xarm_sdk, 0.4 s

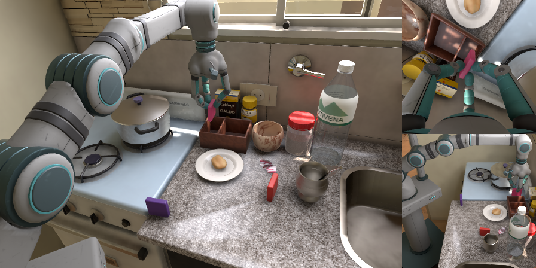R 577 502 159, 0 0 -100, -74 67 0, 18, tips 0 -21 179, 14 9 178, -16 10 178. Camera 267 -251 608, 27 77 -58, 92 -39 -9
arm.set_servo_cartesian([577.0, 502.0, 158.5, 179.8, 0.0, -132.1])
arm.set_gripper_position(81)
arm.move_thumb(0.0, -21.0, 178.9)
arm.move_index(14.2, 8.6, 178.2)
arm.move_middle(-15.6, 9.6, 177.9)

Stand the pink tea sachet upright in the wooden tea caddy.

arm.set_servo_cartesian([574.0, 501.0, 118.1, 179.8, 0.0, -132.2])
arm.set_gripper_position(14)
arm.move_thumb(0.0, -17.6, 177.5)
arm.move_index(13.6, 5.8, 177.2)
arm.move_middle(-13.6, 8.0, 176.8)
